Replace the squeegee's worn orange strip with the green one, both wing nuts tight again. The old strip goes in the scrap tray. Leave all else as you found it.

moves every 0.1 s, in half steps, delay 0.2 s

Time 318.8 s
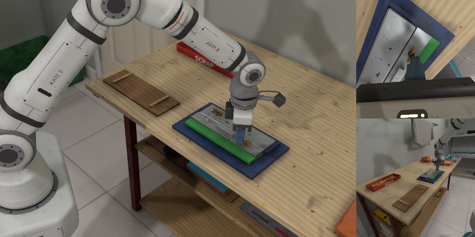C538 R541696474500600500491500400000e467584453

R544500511
R546498495
R532488491
R512480492502500500528
R492480490
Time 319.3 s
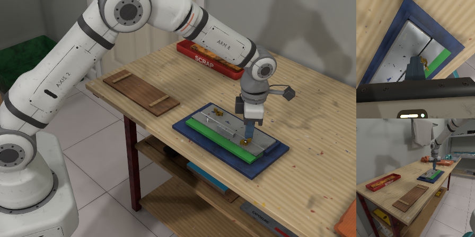C538 R550695476500600500492500400000e472589455

R482490484
R478496482
R480496486
R488498492
hold
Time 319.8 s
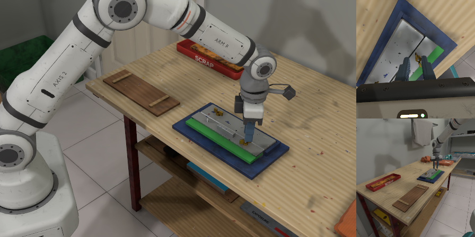C538 R546693472500600500492500400028e469586452

hold
R500510498
R500520498
R500528498
R500526498
R500516498
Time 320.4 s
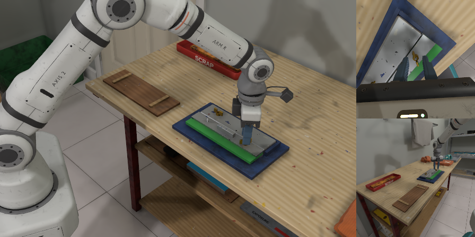C538 R545695472500600500492500400028e470587452

hold
hold
R500500500500500500472
R500500500
hold
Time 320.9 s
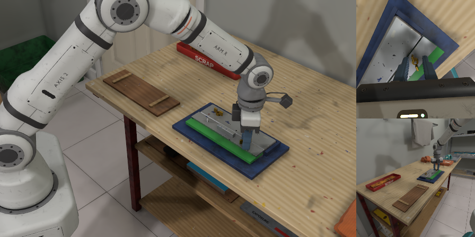C538 R546698472500600500492500400021e471588452

hold
hold
hold
R500498500500518500500
R500498500500552500500
R500498500500578500500
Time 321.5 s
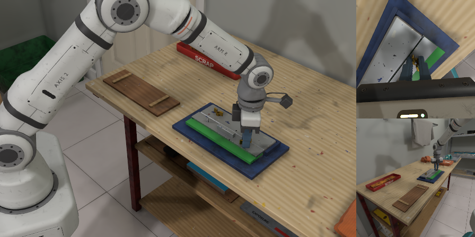C538 R546698472500600500491500400012e471588452

R500498500500586500500
R500498500500588500500
R500498502500588500500
R500498502500584500500
R500498502500574500500
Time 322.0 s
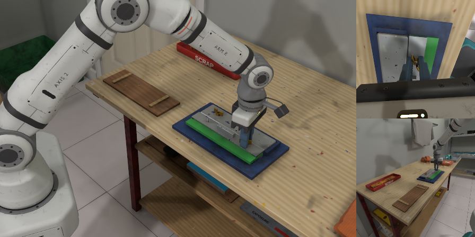C538 R546698472500600500425500434012e471588453

R500498500500568500500
R500498500500564500500
R500498500500564498500
R500498500500566498500
R500498500500566500500
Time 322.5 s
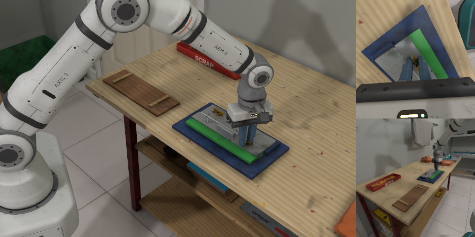C538 R546698472500600500401500488012e471588453

R500498500502566500500
R500498500502558500500
R500498500500542498500
R500498500500530498500
R500498500500524498500
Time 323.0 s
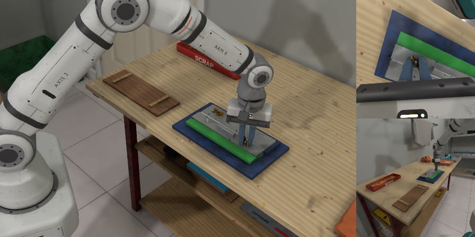C538 R545698472500600500407500536012e471588453

R500500500500496500500
hold
hold
hold
hold
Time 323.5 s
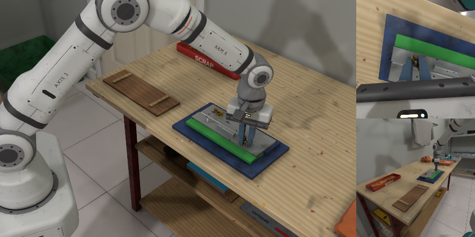C538 R545698472500600500408500538012e471588453

R500500500500498500516
hold
hold
hold
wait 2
R498496500
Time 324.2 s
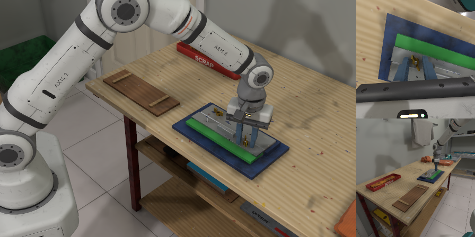C538 R546698472500600500407500538028e471588453

R498488500
R498476502500498500500
R494462514500486500500
R485456530500470500500
R471468558500444500500
R461486581500420500500
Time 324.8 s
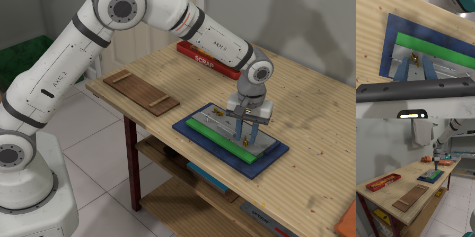C538 R544692475500600500404500528028e468585453

R452498595500406500500
R452500595500404500500
R454498587500410500500
R461498579500422500500
R473498558502442500500
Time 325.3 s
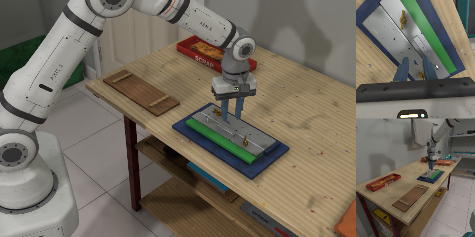C538 R533690497500600500411500454028e462583463

R483498536502464500500
R492500516500482500500
R496500506500494500500
hold
hold
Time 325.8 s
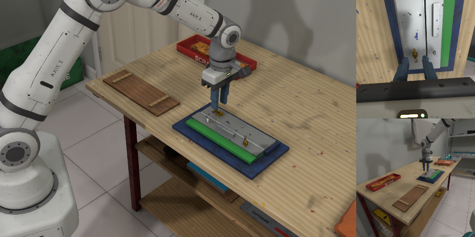C538 R529690506501600500429500429028e460583467

hold
R500510500
R502520498
R502530498
R500530498
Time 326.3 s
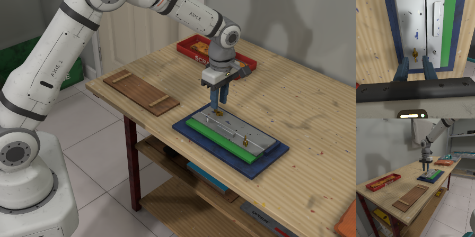C538 R529692505500600500429500430028e461584467

R498530500
R500524500
R500514500
hold
hold
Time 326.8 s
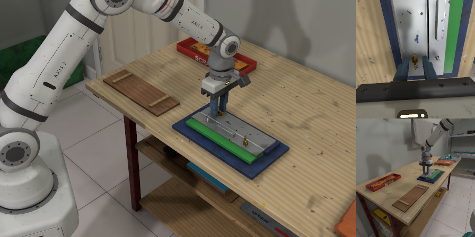C538 R530698505500600500429500430028e463586468

R500500500500500500472
hold
hold
hold
hold
hold
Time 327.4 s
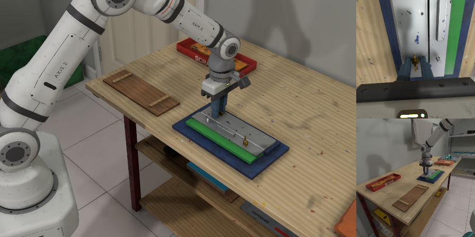C538 R530698505500600500429500430013e463586468

R498494500
R498484500
R494476494
R484470484
R473476470
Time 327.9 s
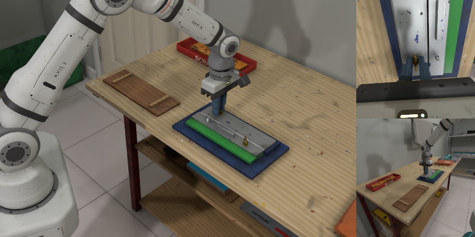C538 R529695505500600500429500430013e462585467

R463486461
R465498463
R476506476
R488508488
hold
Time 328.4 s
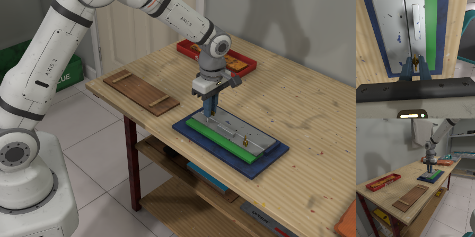C538 R522693497501600500429501430013e456579462

hold
hold
R500502500
R500506500
R500508500
R500510500
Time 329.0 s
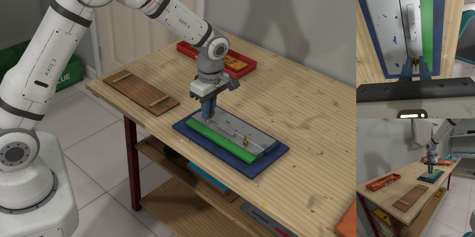C538 R521695497500600500429500430013e456579462

R500510500
R498512500
R500512500
R500510500
R500508500
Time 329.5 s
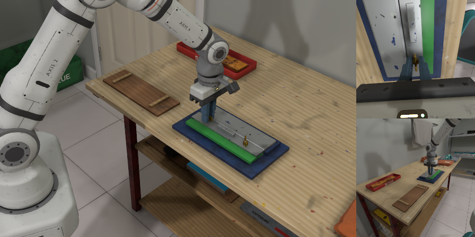C538 R521697497500600500429500430013e457580463

hold
hold
R500510498500546502500
R498510498500592502500
R498510498500616500500
R498510498500616500500
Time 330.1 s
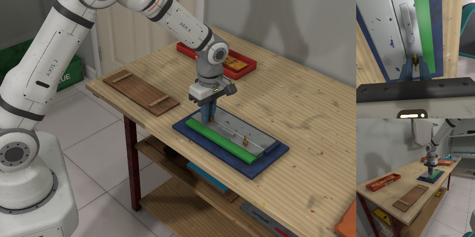C538 R521697497500600500407500463013e457580463

R498510498500618502500
R498510498500610502510
R498510498498572502506
R498510498498530502500
hold
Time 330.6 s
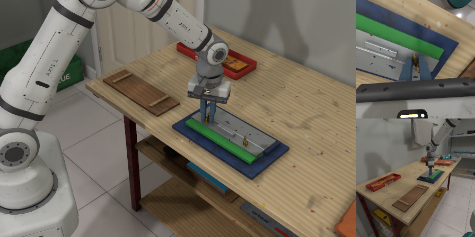C538 R521698497500600500408500540019e457580463

R500496500
R500478500
R502460500500500500481
R508462496
R516476492
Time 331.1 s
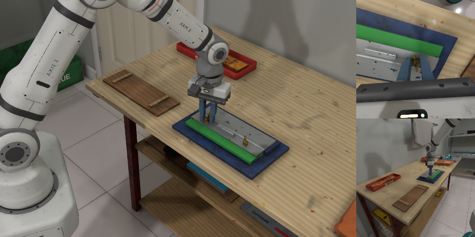C538 R521694497500600500410500543005e456579463

R532492487
R536504483
R524516484
R502520486
R476516488500492498500
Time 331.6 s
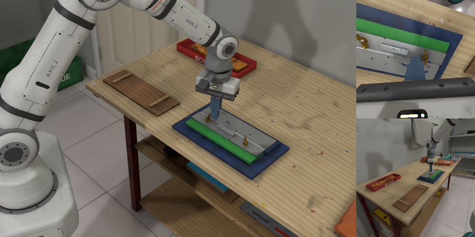C538 R527694493499600500410499543000e459581461

R458506489500482498500
R450500499500476500500
R452498513500476500500
R463500529500476502500
R479500542500476502500
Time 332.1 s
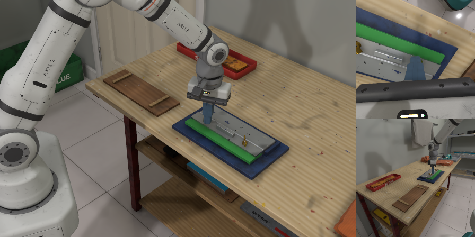C538 R518695493500600500404500530000e454577460

R505500546500476502500
R523500540502476500500
R540500525502474500500
R546502503500476500500
R544500483502476498500
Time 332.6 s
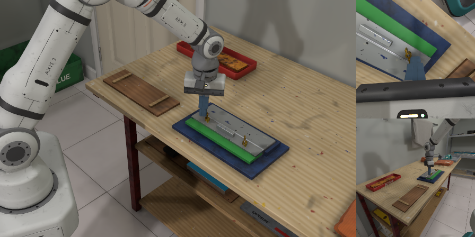C538 R519695502499600500400499508000e456580465

R531500465502476498500
R509498454500476498500
R491500452498476500500
R469500463498476500500
R456500483500476500500
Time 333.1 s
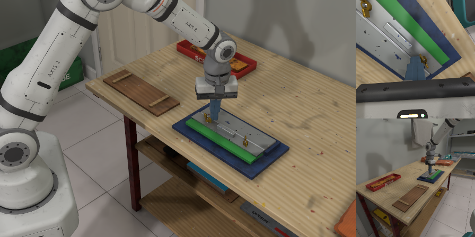C538 R525695494500600500401500487000e458581462

R452500505500476500500
R460500525500476500500
R479500540498476502500
R497500548500476502500
R521500540500476500500
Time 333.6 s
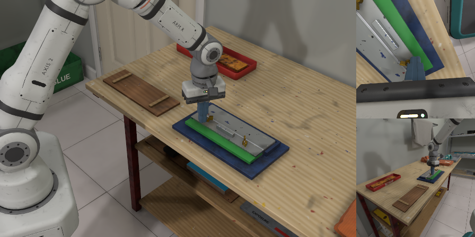C538 R516695496500600500406500467000e453577462

R538500527500474500500
R546500507500476500500
R546502487502476500500
R531500465502476498500
R515500452500476498500
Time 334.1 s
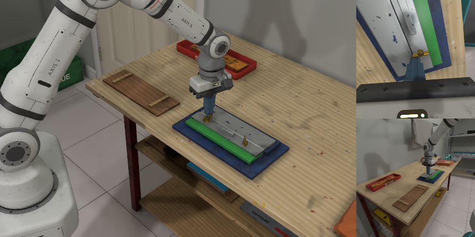C538 R525695500499600500416499446000e459582465

R491500452498476498500
R471500463500476500500
R456500481500476500500
R454500501498476500500
R462500525498474500500
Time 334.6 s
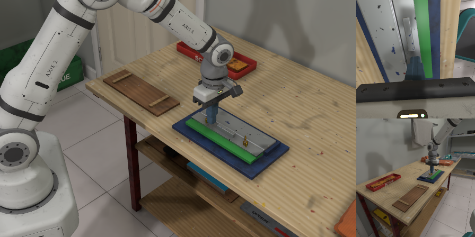C538 R520696492500600501429500429000e456579460

R475500540500476500500
R495498546500476500500
R517500542500476500500
R536500529502476500500
R546502511502476500500
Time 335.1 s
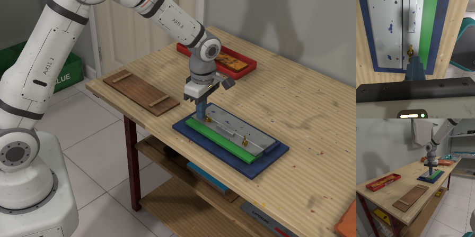C538 R518696501500600499446499416000e455579464

R544500487502476500500
R537500471500476500500
R517500456500476500500
R495500452500476498500
R473500460500476498500
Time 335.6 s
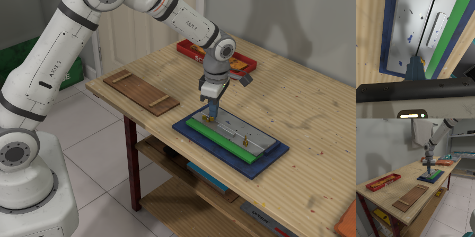C538 R526696497499600500463500407000e460582463

R458500475500476500500
R454500501498476500500
R458498521498476500500
R473498538500478500500
R493500546500482500500
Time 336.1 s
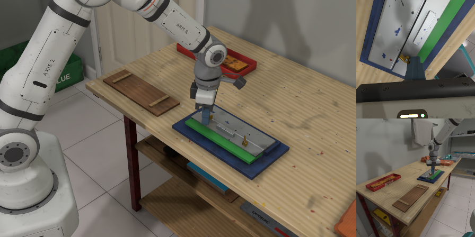C538 R516696495500600500485500401000e454578461

R515500542500488502500
R531500535
R546500511
R546498493
R532490489
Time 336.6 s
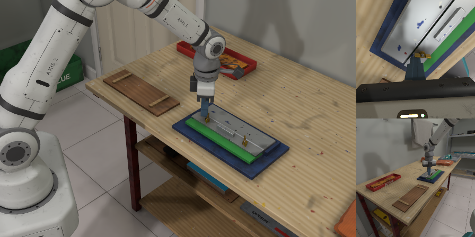C538 R521696502499600499493499400000e457581465

R512480492500500498528
R492480492
R482488486
R480496482
R482500484
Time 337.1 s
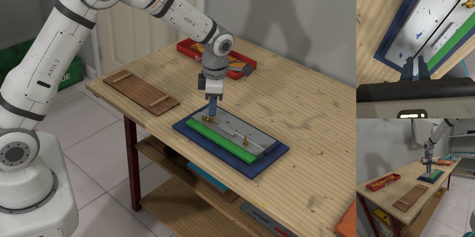C538 R523693499500600500493500400024e457580463

R488500490
hold
hold
hold
R500510500
R500520500
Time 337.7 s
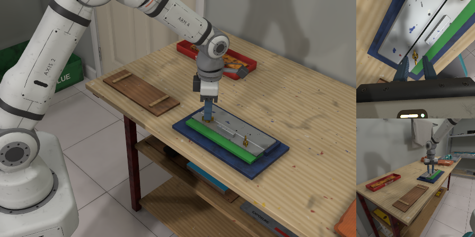C538 R521693497500600500493500400028e455579462

R502528500
R500524500
R500516500
hold
R500500500
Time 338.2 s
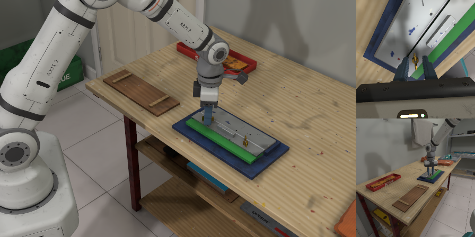C538 R521698497500600500493500400028e458581463

R500498500500500500472
hold
R500500500
hold
hold
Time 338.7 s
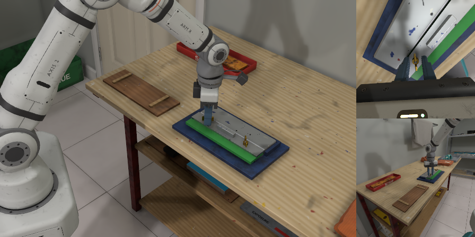C538 R521698497500600500493500400013e458581464

hold
R500500498500506500500
R500500498500536500500
R500500498500566500500
R500500498500584500500
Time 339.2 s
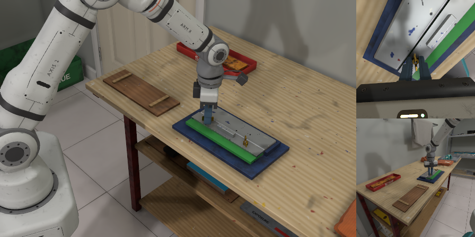C538 R521698497500600500484500401013e458581463

R500500500500588500500
R500500500500590500500
R500500498500588500500
R500500498500580500500
R500500498500570500500
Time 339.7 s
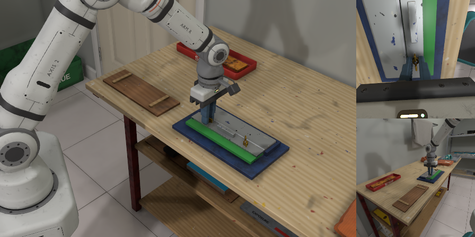C538 R521698497500600500421500439013e458581463

R500500500500566500500
R498500500500564500500
R498500500500564500500
R500500500500566500500
R500500500500566500500
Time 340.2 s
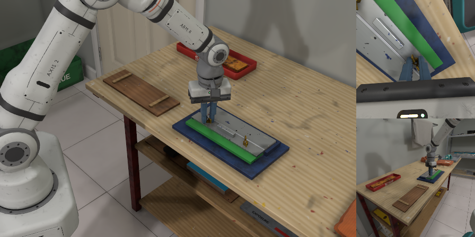C538 R521698497500600500400500493012e458581463

R500500500500566500500
R500500500500566500500
R500500500500564500500
R500500500500550500500
R500500500500500500500
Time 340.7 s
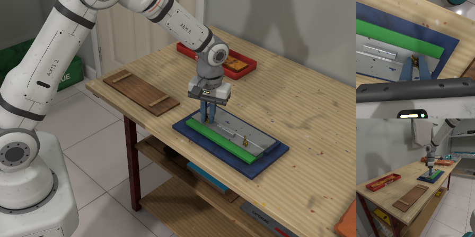C538 R521698497500600500412500547012e458581463

hold
hold
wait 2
R500500500500498500516
hold
hold
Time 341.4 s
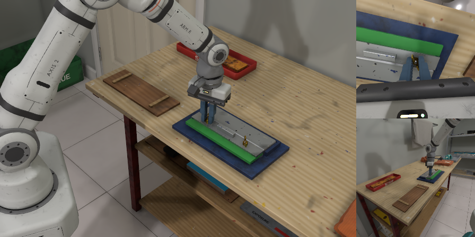C538 R521698497500600500412500547012e458581463

hold
hold
R500492500
R500482500
R498464498
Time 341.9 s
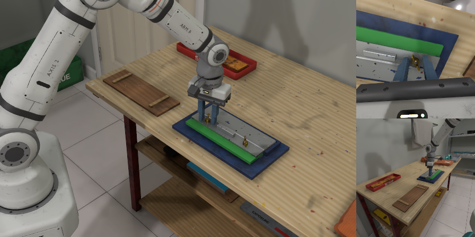C538 R521698497500600500412500547028e457581463

R496446496500500500540
R486432486500500500540
R470428471500500500540
R457428457500500500540
R451426449500500500538
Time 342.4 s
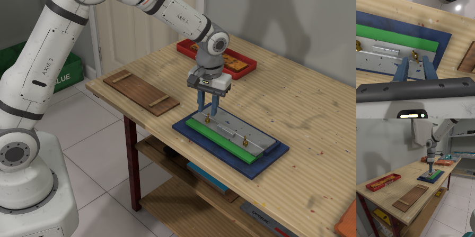C538 R518685494500600500412500547042e450574458

R451428449
R455434453
R465450463
R476468476
R488482488
